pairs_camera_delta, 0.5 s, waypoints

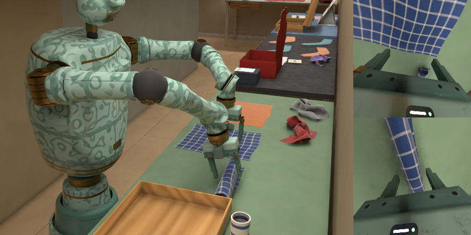R 168 186 1319, 25 92 29, 92 -12 -38, 70. L 180 67 1506, 0 93 38, 93 14 -35, 110. Base. Camera 1512, 0 -93 -38

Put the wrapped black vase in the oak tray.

R: position x=+4 y=+18 z=+5 rotation rx=-0.4 ry=-0.8 rz=-0.7 | L: position x=+0 y=+0 z=+0 rotation rx=+0.0 ry=+0.0 rz=-0.1 | base forward=+0 left=+0 turn_left=+0.0
